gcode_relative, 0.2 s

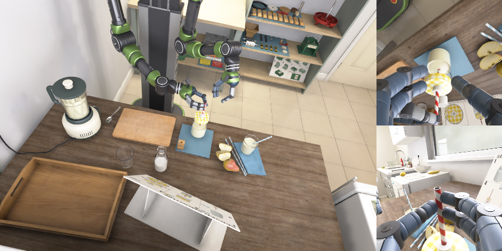R 439 342 224, 61 79 2, 79 -61 -1, 3, tips 0 -10 145, 12 9 146, -12 10 146. L 358 417 219, 26 -22 -94, 64 77 0, 30, tips 0 24 145, 12 -23 146, -12 -23 147. Base. Camera 1220 289 1010, -63 0 -78, -15 98 12

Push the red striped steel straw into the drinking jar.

T1 G91 G1 X0.6 Y0.3 Z-10.5 A0.0 B0.0 C0.0 S0.0
T2 G91 G1 X0.0 Y0.0 Z0.0 A0.0 B0.0 C0.0 S30.0
